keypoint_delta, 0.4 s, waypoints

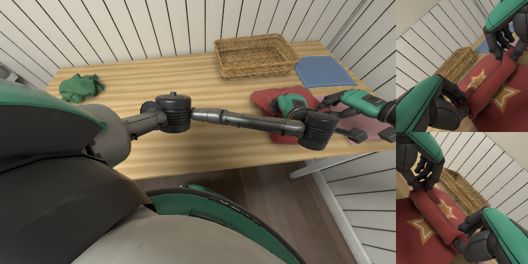R 438 401 304, -11 94 33, -40 -35 85, 2, tips 17 42 123, 23 60 126, 4 59 126, -13 53 122, -28 53 109. L 286 397 296, 4 94 34, -27 34 -90, 0, tips 17 -46 121, 22 -62 126, 4 -61 125, -13 -54 122, -27 -56 109. Base. Head 26 54. Camera 492, -4 87 50, 100 5 0

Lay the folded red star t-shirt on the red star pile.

R503515471499499502503502494t502529485i498480492m501487494r500498499l500500500 L502515472500503492502501500t502477487i498521491m501508496r500500500 B500500500
